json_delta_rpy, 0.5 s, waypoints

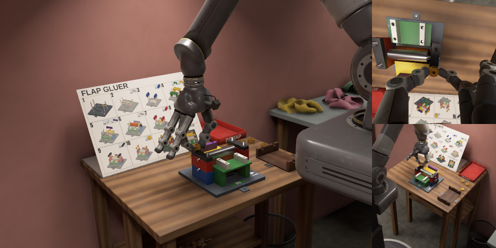R 589 30 123, 0 0 -100, 7 100 0, 18, tips 0 -22 175, 30 112 168, 0 19 177, -30 113 167. Base. Camera -238 735 547, 74 -60 -32, -64 -77 -4

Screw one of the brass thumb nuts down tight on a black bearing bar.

{"arm": {"position": {"x": 0.4, "y": -0.9, "z": 1.2}, "rotation": {"roll": -0.1, "pitch": -0.2, "yaw": -66.3}, "grip": 0.02, "thumb": {"thumb_x": 0.0, "thumb_y": 13.7, "thumb_z": -4.7}, "index": {"index_x": 0.0, "index_y": -9.1, "index_z": 5.2}, "middle": {"middle_x": 0.0, "middle_y": -22.0, "middle_z": -8.9}, "ring": {"ring_x": 0.0, "ring_y": -3.8, "ring_z": 2.3}}, "base": {"forward": 0.0, "left": 0.0, "turn_left": -0.1}}
